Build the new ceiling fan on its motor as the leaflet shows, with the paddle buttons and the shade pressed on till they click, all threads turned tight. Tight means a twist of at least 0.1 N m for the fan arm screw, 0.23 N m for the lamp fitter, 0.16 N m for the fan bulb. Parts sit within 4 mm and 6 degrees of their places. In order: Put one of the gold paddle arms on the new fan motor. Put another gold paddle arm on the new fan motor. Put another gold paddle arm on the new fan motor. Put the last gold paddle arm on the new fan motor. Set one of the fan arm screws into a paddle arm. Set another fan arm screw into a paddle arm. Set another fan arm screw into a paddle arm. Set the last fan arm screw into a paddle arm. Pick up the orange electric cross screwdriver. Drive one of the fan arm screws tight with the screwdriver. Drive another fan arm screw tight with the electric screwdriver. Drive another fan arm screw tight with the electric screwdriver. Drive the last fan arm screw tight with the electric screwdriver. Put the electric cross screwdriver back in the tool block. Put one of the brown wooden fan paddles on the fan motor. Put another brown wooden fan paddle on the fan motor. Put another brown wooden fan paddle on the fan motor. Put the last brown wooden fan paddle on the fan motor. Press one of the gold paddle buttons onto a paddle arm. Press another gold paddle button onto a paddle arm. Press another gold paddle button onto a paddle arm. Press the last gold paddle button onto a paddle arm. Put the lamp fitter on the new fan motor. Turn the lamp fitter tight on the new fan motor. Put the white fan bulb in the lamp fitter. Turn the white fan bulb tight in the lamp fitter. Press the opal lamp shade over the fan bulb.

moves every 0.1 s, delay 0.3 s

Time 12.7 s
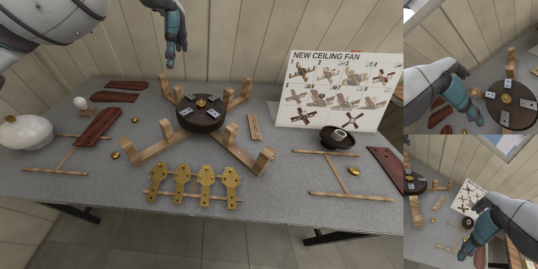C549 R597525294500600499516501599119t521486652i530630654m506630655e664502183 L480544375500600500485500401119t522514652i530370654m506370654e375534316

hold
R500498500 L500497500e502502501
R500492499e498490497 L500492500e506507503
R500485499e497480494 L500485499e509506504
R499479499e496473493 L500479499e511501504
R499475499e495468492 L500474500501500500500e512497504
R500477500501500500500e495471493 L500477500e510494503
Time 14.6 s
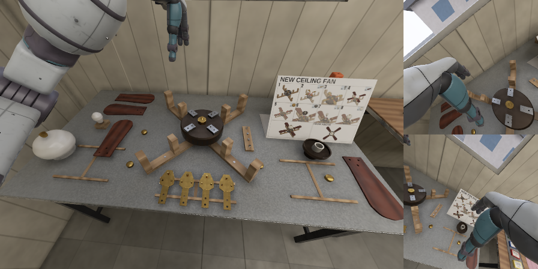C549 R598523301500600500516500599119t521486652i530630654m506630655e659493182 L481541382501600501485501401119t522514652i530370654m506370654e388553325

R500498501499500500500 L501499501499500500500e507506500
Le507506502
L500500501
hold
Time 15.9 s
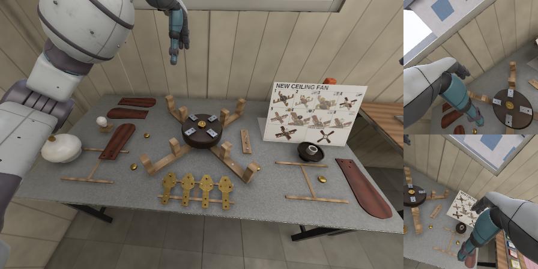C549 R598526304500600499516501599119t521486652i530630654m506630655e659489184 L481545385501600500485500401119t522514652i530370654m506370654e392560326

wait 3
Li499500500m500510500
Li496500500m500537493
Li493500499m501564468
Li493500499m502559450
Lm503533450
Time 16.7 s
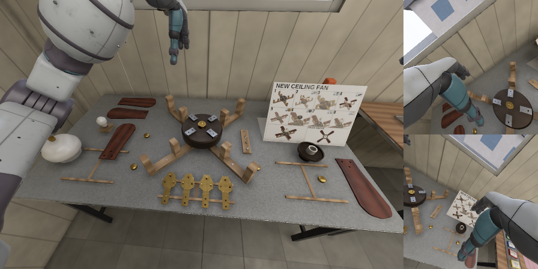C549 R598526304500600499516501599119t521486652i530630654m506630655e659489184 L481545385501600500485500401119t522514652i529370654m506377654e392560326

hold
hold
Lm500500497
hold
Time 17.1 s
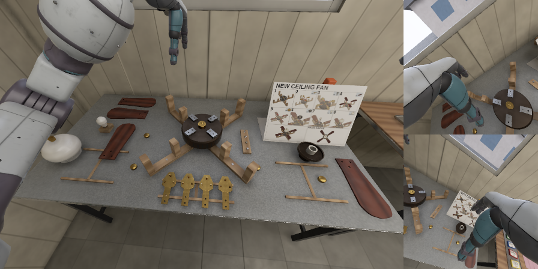C549 R598526304500600499516501599119t521486652i530630654m506630655e659489184 L481545385501600500485500401086t522514652i522371653m508445599e392560326

Lt500499500i500505501
L499505495500503501500t500496501i500511502e491498496
L498512489500506501500t500493501i500513501e479495490
L495519483500509500500t500491501i500512501e466494482
L494525477500513499500t500490500i500510500e462497477
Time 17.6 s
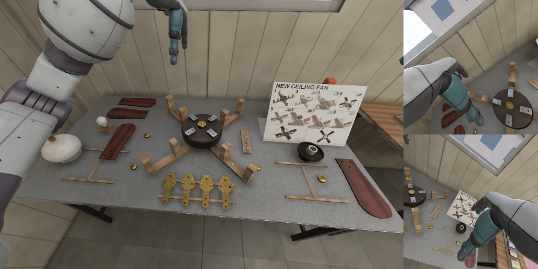C549 R598526304500600499516501599119t521486652i530630654m506630655e659489184 L481545384501600500485500401083t522513652i521374653m508445593e392560326

L493530473500515499500t500490500i500510500e466508475
R500500500 L493534471499516499500t500490500i500510500e472521474
L493535470499517499500t500490500i500511500e475526473
L493536469499518500500t500489500i500511500
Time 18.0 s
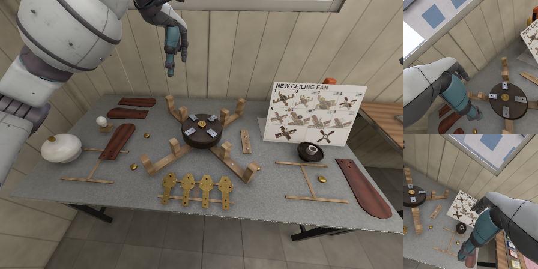C549 R598526304499600499516501599119t521486652i530630654m506630655e659489184 L479554376499600501469501405063t522501653i522390655m508445593e380558320

L493536468499518500500t499489500i500511500
L493535468499517499500t500489500i501510500
L493536468499517499500t500489500i501505500
L493536469499518500500t500490500i500505500
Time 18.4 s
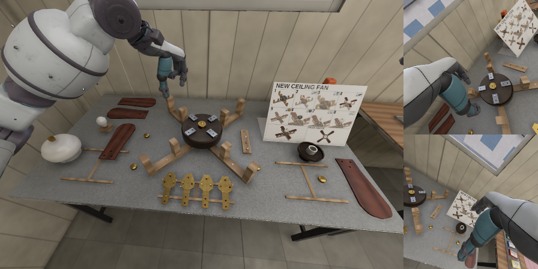C549 R598526304499600499516501599119t521486652i530630654m506630655e659490184 L476568363499600501446500416043t522488653i522404655m508445593e369567308

L493536469499518500500t500495500i499500500
L493536469499518499500t500494499i501510498m500500498
L493536469499517499500t500501500i500502500m501500500
L493536468499517500500t500498500m500500501
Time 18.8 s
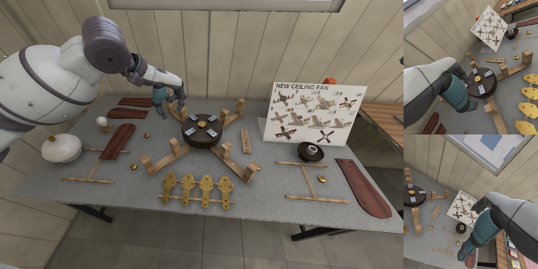C549 R598526304499600499516501599119t521486652i530630654m506630655e659490184 L473584350499600501427500432026t521475653i522412655m508445593e358572295

L493535469500518500500t500495500i500502500m500500501e479494471
L493535469500518499500t500501500i500499500
L492536469499517499500t500499500
L493537469499517500500
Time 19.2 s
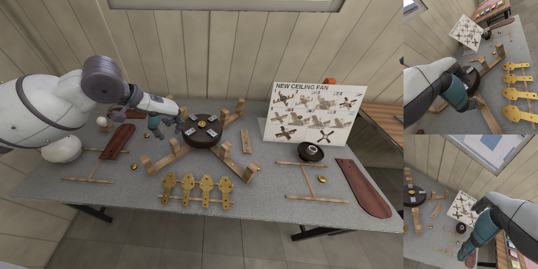C549 R598526304499600499516501599119t521486652i530630654m506630655e659490184 L471599336499600500412499453022t521473653i522415655m509446593e349573282

L493537471499516500500
L494538473499515500500
L494537475499514500500
L495536476499513500500
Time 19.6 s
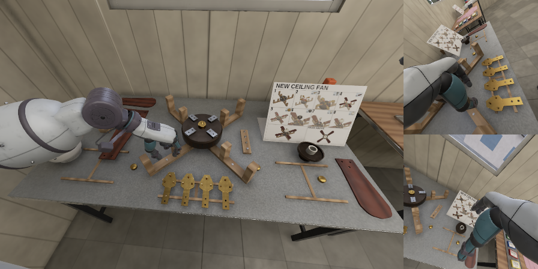C549 R598526304500600499516501599119t521486652i530630654m506630655e659490184 L468614323499600501403500478021t521471653i523414654m509446593e342570271

L495532479500512500500
L496528483500510500500
L497523487500507500500
L498517491500505500500
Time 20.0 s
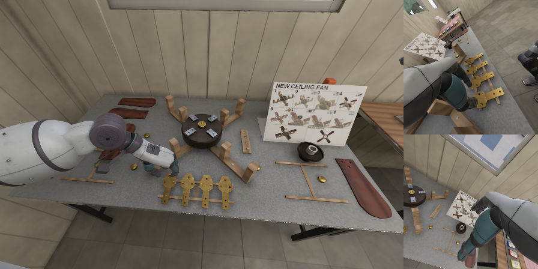C549 R598526304500600499516501599119t521486652i530630654m506630655e659490184 L465630312500600500400500498021t522471653i523414654m509446593e339571265

L499510495
hold
L500500499
L500499500500501500500
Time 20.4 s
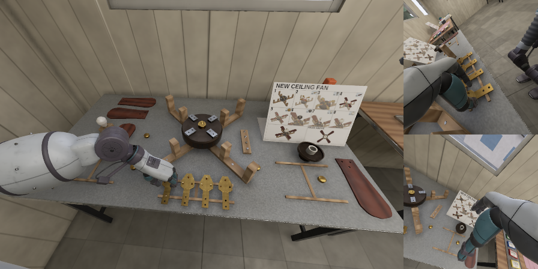C549 R598526304500600499516501599119t521486652i530630654m506630655e659489184 L464639307500600501400500508021t522471653i523414654m509446593e339573262

L500500500
hold
hold
L501508500500499500500
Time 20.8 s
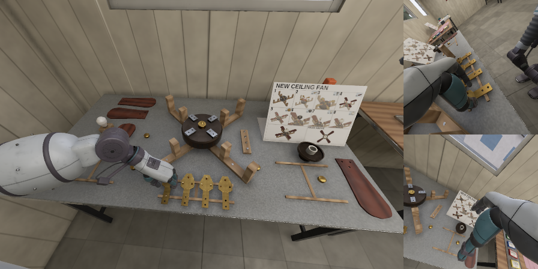C549 R598526304500600499516501599119t521486652i530630654m506630655e659489184 L464639307500600501400500509021t522471653i523414654m509446593e339573262

L501516501501498500500
L501518501501498500500
L500515501
L500512500
L500509500
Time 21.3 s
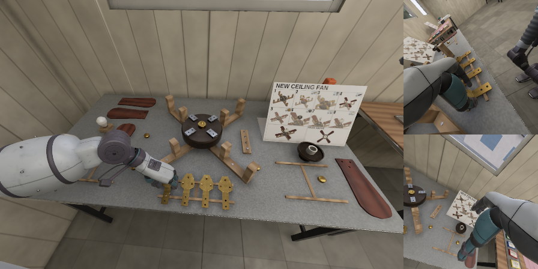C549 R598526304500600499516501599119t521486652i530630654m506630655e659489184 L464643307500600501400500508021t522471653i523414654m509446593e339575262

hold
hold
Lt500498500i500501500
Lt500494499i500504499m500500497
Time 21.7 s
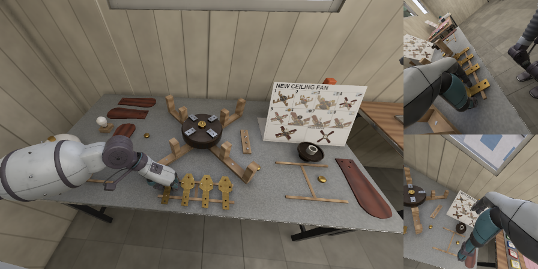C549 R598526304500600499516501599119t521486652i530630654m506630655e659489184 L465648307500600501400500507021t522471653i523415654m509446593e340577261

Lt500493499i500506499m500501496
Lm500500496
L500501500t500496500i500504500m500500496
Lt501487497i502512497m500500496
Lt502478494i503521494m500500496
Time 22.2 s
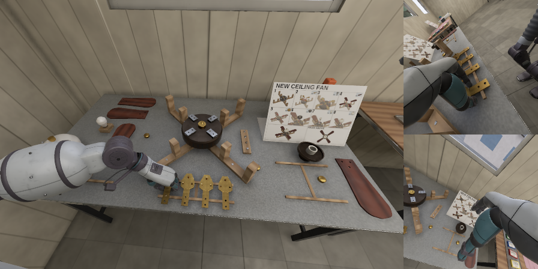C549 R598526304500600499516501599119t521486652i530630654m506630655e659489184 L464648307500600502400500507014t522466652i523418654m509446590e340577261

Lm500500496
L500499500t502479493i503521493m500500496
L499490500t502478493i503522493m500500496
L500478502i504522493e497488504
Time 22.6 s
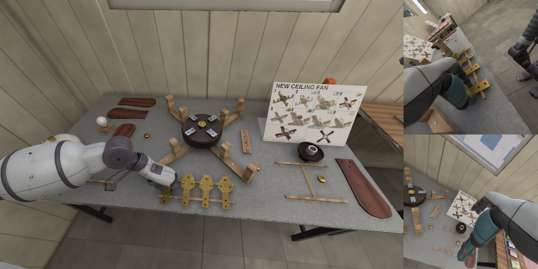C549 R598526304500600499516501599119t521486652i530630654m506630655e659489184 L465648307500600502400500507008t522462652i523421653m509446585e340577261

L502464509500498500500m500499498
L504454517500495500500
L506449526500493500500
L507451534500491500500
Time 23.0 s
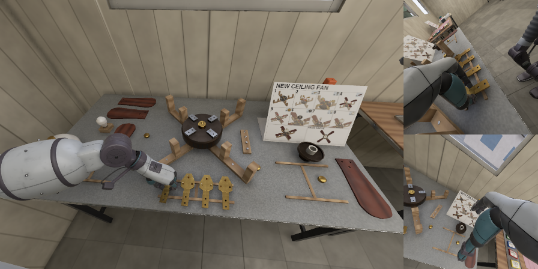C549 R598526304500600499516501599119t521486652i530630654m506630655e659489184 L465644307500600502400500507008t521462652i523422654m509446580e339574262

L509460543500489500500
L511471551501487500500
L512484557501485500500
L513491560501484500500t504478493m500499499e525517531
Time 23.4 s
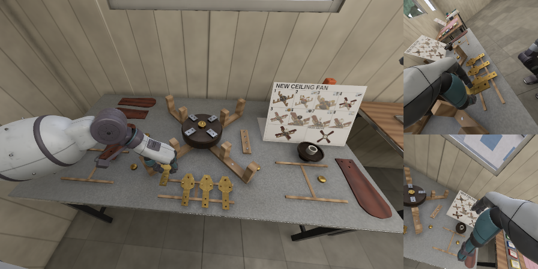C549 R598526304500600499516501599119t521486652i530630654m506630655e659489184 L467624318500600502400500497008t521462652i525422654m509445579e341572268

L513495561501484500500e526515531
L513495561502484501500
L513496560502484501500
L513496560502484500500
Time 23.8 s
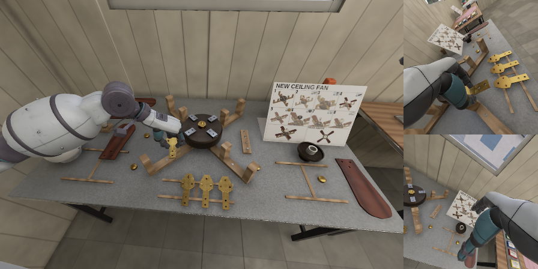C549 R598526304500600499516501599119t521486652i530630654m506630655e659489184 L471615341499600502403500476009t521462652i525422654m509444579e350579281

L513498561503484500500
L512500561503484501500
L512504556502485501500
L510507549502487501500
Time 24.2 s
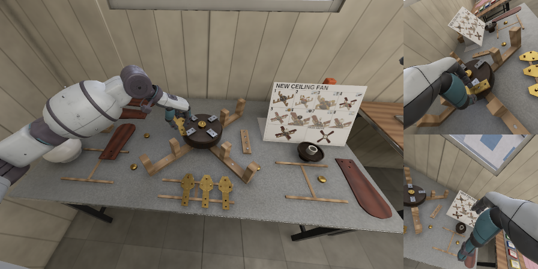C549 R598526304500600499516501599119t521486652i530630654m506630655e659489184 L477613367499600502411500454009t521462652i525422654m509444579e363585294

L507510535502491501500e519503514
L504510522503494501500
L502507510
Lt505477493
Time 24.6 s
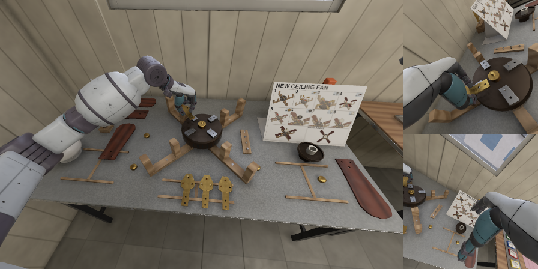C549 R598526304500600499516501599119t521486652i530630654m506630655e659489184 L481614391497600502424499436009t521462652i525422654m509444578e377588306

L499501500501500500500
hold
hold
hold
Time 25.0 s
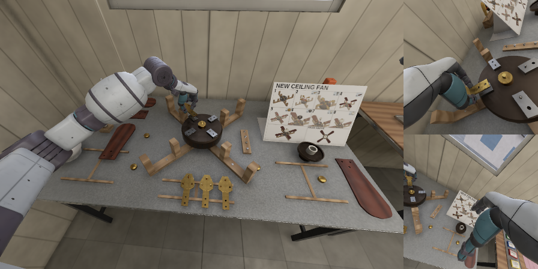C549 R598526304500600499516501599119t521486652i530630654m506630655e659489184 L483616397496600504427500432009t522462652i525422654m509444578e381589308

L499504500503499500500
L499507500505498500500
L499510500504499500500
L499509501
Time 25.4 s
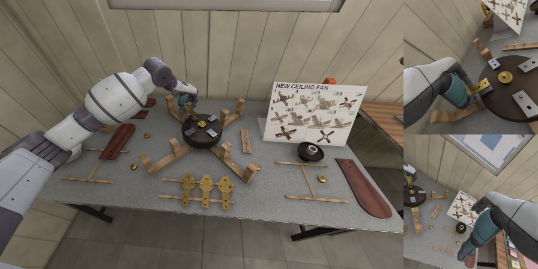C549 R598526304500600499516501599119t521486652i530630654m506630655e659489184 L482617397496600504427500432009t523462652i524422654m509444578e380589308

L499510500
L500509500
hold
hold
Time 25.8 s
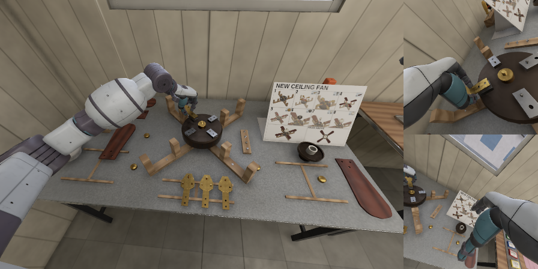C549 R598526304500600499516501599119t521486652i530630654m506630655e659489184 L482620398496600509428504431009t523462652i524422654m509444578e379591305

L500497500
L500492500
L501488500
L500488500
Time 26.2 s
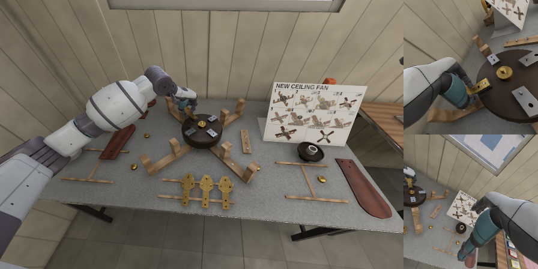C549 R598526304500600499516501599119t521486652i530630654m506630655e659489184 L482622398496600509428504431009t523462652i524422654m509444578e379592305

L500493500
hold
hold
hold
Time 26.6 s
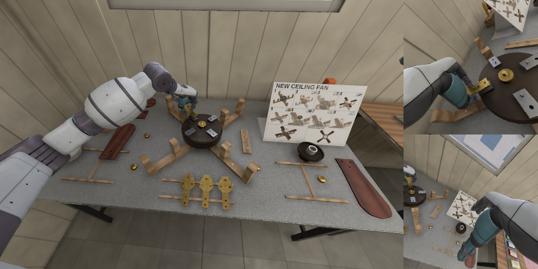C549 R598526304500600499516501599119t521486652i530630654m506630655e659489184 L482618398496600509428504431009t523462652i524422654m509444578e379591306

hold
L500502500500501500500
L500505500500503501500
L500507500
L500507500
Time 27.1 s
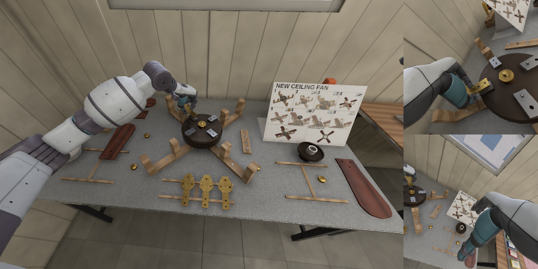C549 R598526304500600499516501599119t521486652i530630654m506630655e659489184 L482618398496600509428504431009t523462652i524422654m509444578e379590306

L500508500
L500507500
L500504500t502478493
L500501500
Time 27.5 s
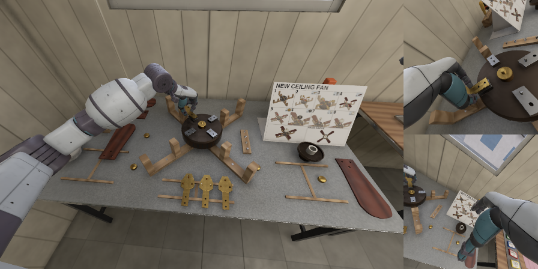C549 R598526304500600499516501599119t521486652i530630654m506630655e659489184 L482621398496599509426503433009t523462652i524422654m509444578e379591306

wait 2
Lt501489497i501511497
Lt501500500i500501500
Lt500501500i500499500
hold
Lt500501500i500500499
Li500499500
Lt500504500i500496500
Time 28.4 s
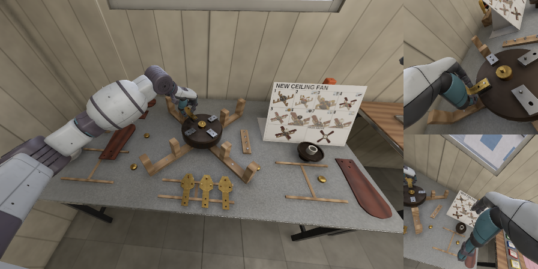C549 R598526304500600499516501599119t521486652i530630654m506630655e659489184 L482622398496599509426503433012t523464653i524420654m509444578e379592305

hold
Lt500503500m500501502
Lt499502500i499499500m500501507
L500495500i499499500m500500507
L500486500m500500507
L502477494499502500500t499501500i499499500m500500507
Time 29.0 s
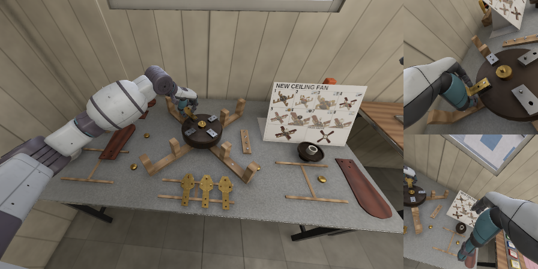C549 R598526304500600499516501599119t521486652i530630654m506630655e659489184 L482623398496599509426503433018t523468653i524416654m509444579e379592305

L506471484499504500500m500501506
L513475471499507500500
L519487457499510500500e493496497
L523498447498513499500m500500501e493500494
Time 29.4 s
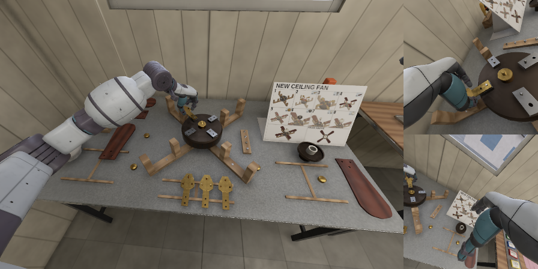C549 R598526304500600499516501599119t521486652i530630654m506630655e659489184 L482617397496600509426503433019t522469653i523415654m509445589e379590306

L524501444498514499500
L524504445497514500500
L524508445497514500500
L524512445497513500500
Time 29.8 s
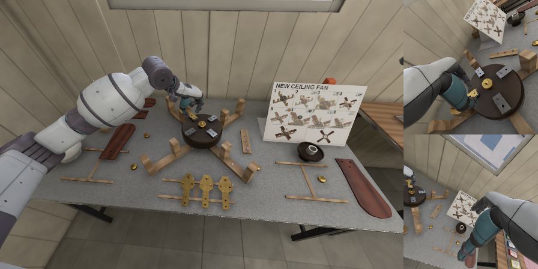C549 R598526304500600499516501599119t521486652i530630654m506630655e659489184 L490610380498600509417503444019t521469653i523414654m509446592e377588305

L524515446497513500500
L523519447497513500500
L523522449498513500500
L523525449498513500500e508515496
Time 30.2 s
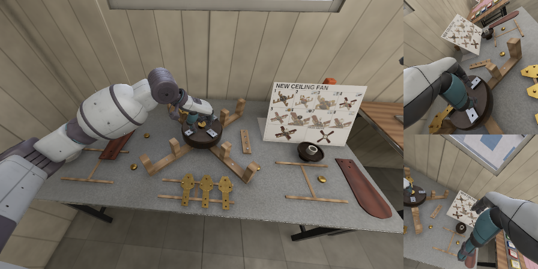C549 R598526304500600499516501599119t521486652i530630654m506630655e659489184 L500613356499600506408502462019t521469653i523414654m509446593e377592303

L522526450498513500500
L521526450497512500500
L522526450497512500500
L521525453498512500500
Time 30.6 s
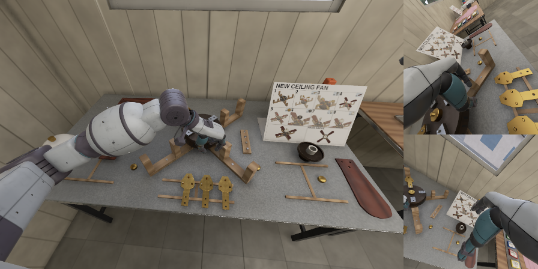C549 R598526304500600499516501599119t521486652i530630654m506630655e659489184 L510622334500600504402501480019t521469653i523414654m509446593e380598301

L519523458498511500500
L515520467499508500500
L510516477499505500500
L505510487499503500500
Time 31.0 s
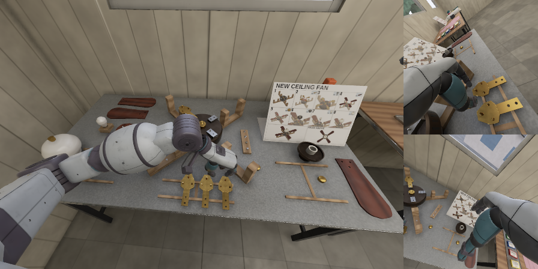C549 R598526304500600499516501599119t521486652i530630654m506630655e659489184 L520633313500600501400500498019t521469653i523414654m509446593e386606299

L502504496
hold
L500500500
hold
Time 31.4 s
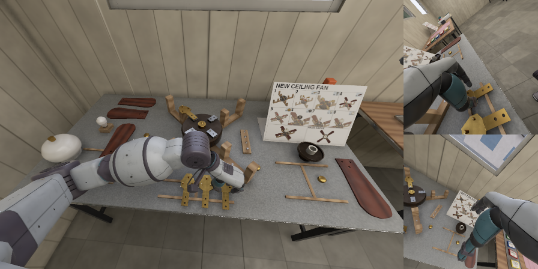C549 R598526304500600499516501599119t521486652i530630654m506630655e659489184 L524640302500600500400500507019t521469653i523414654m509446593e390612297

hold
hold
L500508501t500501500i500499500
L500516501501499500500
L500517501
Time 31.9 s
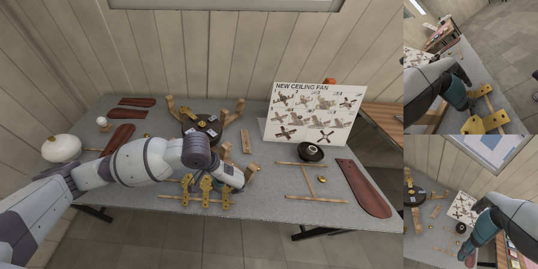C549 R598526304500600499516501599119t521486652i530630654m506630655e659489184 L525640302500600500400500507019t521469653i523414654m509446593e390612297

L500514500
L500511500
L500508500
L500504500
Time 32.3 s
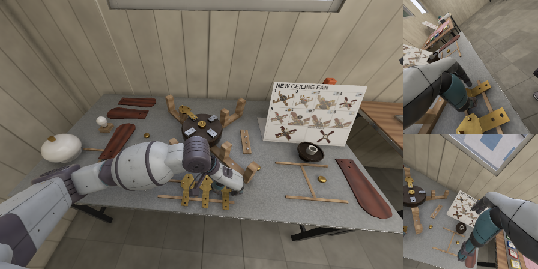C549 R598526304500600499516501599119t521486652i530630654m506630655e659489184 L525646302500600501400500506020t521470653i523414654m509446593e389613295

Li500500501
L499502500500500500500
Lt500498500i500501500
Lt500500501i500499500
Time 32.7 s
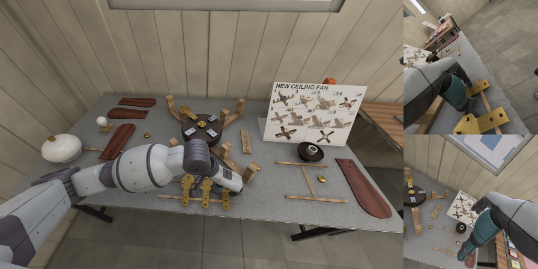C549 R598526304500600499516501599119t521486652i530630654m506630655e659489184 L525648302500600501400500506020t521470653i523414654m509446593e389614294

hold
Lt500500501i500501500
Lt500497500i500504500
Lt500495500
Lt500494500i501504500
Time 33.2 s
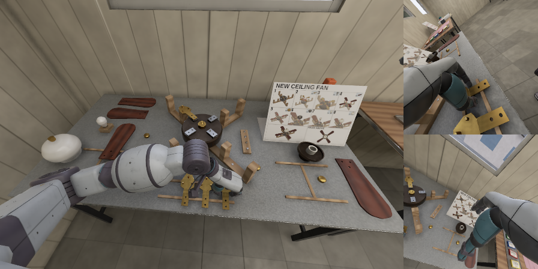C549 R598526304500600499516501599119t521486652i530630654m506630655e659489184 L525648302501600501400500506019t521469653i523414655m509446593e389614293

Lt500495500i501505500
Lt500494500i501505500
Lt500494499i500505500
Lt500498499i500506500
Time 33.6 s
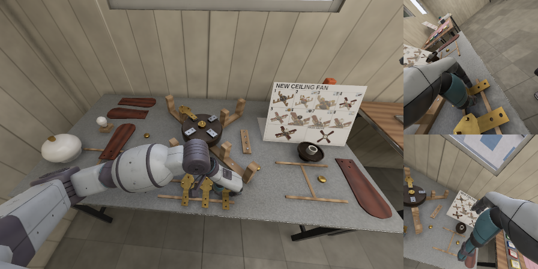C549 R598526304500600499516501599119t521486652i530630654m506630655e659489184 L525648302500600501400500506014t522465654i523417655m509446593e389614293

Lt500493498i500506498
Lt501483495i502514495m500500497
Lt503474492i504523492m500501496
Lt503474491i504525491m500500496
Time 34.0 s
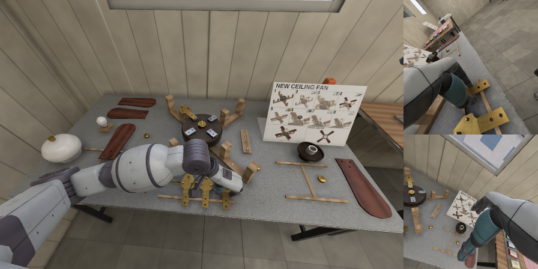C549 R598526304500600499516501599119t521486652i530630654m506630655e659489184 L525648302501600501400501506011t521464654i523420656m509446593e389614293

L500501500m500500496
L499491501m500500496
L498479503500497501500m500500496
L492470512500487500500
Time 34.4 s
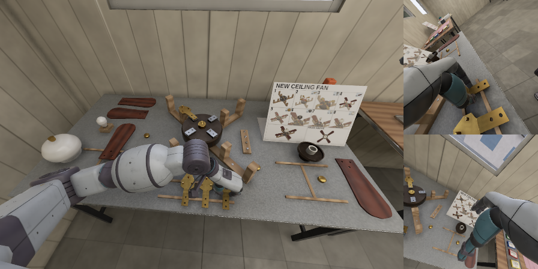C549 R598526304500600499516501599119t521486652i530630654m506630655e659489184 L525648302501600501400501506007t521461653i523421654m509446588e389614293

L486468521501477500500m500500496
L481472527501470500500
L480477530501466500500m500500496
L479481531501465501500
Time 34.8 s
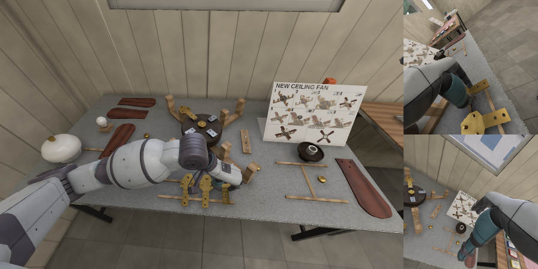C549 R598526304500600499516501599119t521486652i530630654m506630655e658489184 L522639306500600501400500493007t521461653i523421654m509445584e388613295

L479481532501465501500m500499498
L479481532501465501500e505501503
L479481530501465501500
L478480529502465502500
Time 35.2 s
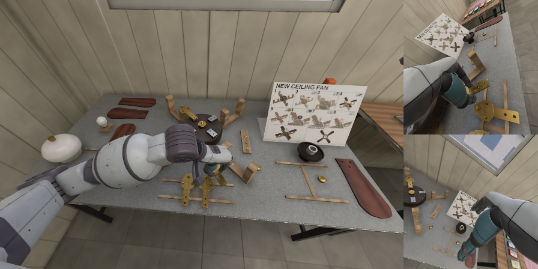C549 R598526304500600499516501599119t521486652i530630654m506630655e659490184 L513629319499600501415500447007t521461653i523421654m509445579e384612292

L478481528502465502500
L478483528501465502500
L479485526500466502500
L482490521501473503500
